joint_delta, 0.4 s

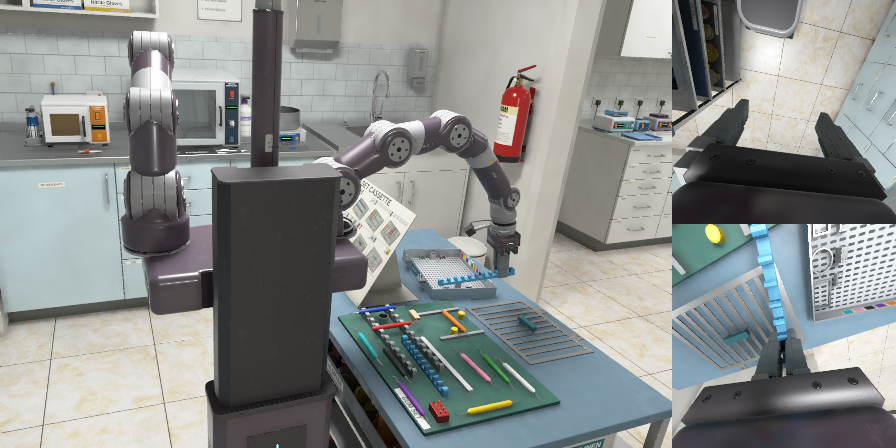R joints 88 57 12 69 -3 34 18, 76 -723 116, -2 -14 -99, 98 -22 1, 11. L joints -7 19 22 114 0 25 7, 386 148 199, 0 0 -100, 0 100 0, 94. Torso joints 831. Base. Camera -1051 273 776, 86 -37 -36, -37 -93 7

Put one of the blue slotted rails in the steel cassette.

R460508500484481499734489 B500500500
